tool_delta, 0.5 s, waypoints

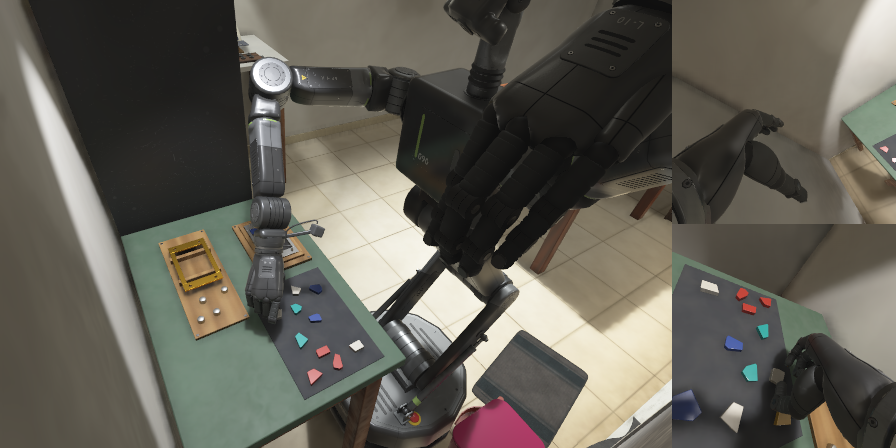R -92 740 555, 0 100 -3, -1 -3 -100, 15, tips 17 26 106, 17 68 107, 6 44 74, -10 40 66, -22 39 60. L 133 178 231, 0 100 0, 86 0 52, 96, tips 15 12 123, 21 -106 124, 4 -106 125, -13 -107 122, -28 -104 102. Base. Camera 756, 4 65 76, 100 -6 0

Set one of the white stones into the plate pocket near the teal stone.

R500501509500500500499t500500500i500500500m500500500r500500499l500500500 L499499501500500500500 B500500500
